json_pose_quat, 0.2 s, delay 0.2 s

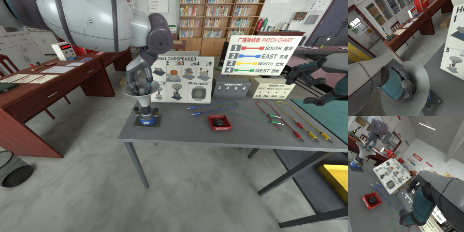R 660 -358 1076, 41 19 -89, 69 57 44, 38, tips 22 18 144, 22 98 145, 9 54 93. L 723 229 1003, -1 0 -100, -25 -97 0, 26, tips 22 -34 153, 31 -81 154, 5 -81 154. Base. Camera 251 11 1273, 74 11 -66, 14 -99 0
{"right": {"position": [0.660, -0.358, 1.076], "rotation": [0.149, 0.424, 0.875, 0.181], "gripper": 0.038, "thumb": [0.022, 0.018, 0.144], "index": [0.022, 0.098, 0.145], "middle": [0.009, 0.054, 0.093]}, "left": {"position": [0.723, 0.229, 1.003], "rotation": [0.000, -0.992, 0.124, 0.007], "gripper": 0.026, "thumb": [0.022, -0.034, 0.153], "index": [0.031, -0.081, 0.154], "middle": [0.005, -0.081, 0.154]}, "base": [0.000, 0.000, 0.000]}

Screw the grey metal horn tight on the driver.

{"right": {"position": [0.661, -0.357, 1.076], "rotation": [0.149, 0.425, 0.875, 0.180], "thumb": [0.022, 0.019, 0.144]}, "left": {"position": [0.721, 0.229, 1.001], "rotation": [-0.004, -0.852, 0.523, 0.005], "gripper": 0.011, "thumb": [0.026, -0.074, 0.137], "index": [0.029, -0.055, 0.145], "middle": [0.006, -0.067, 0.148]}, "base": [0.000, 0.000, -0.001]}
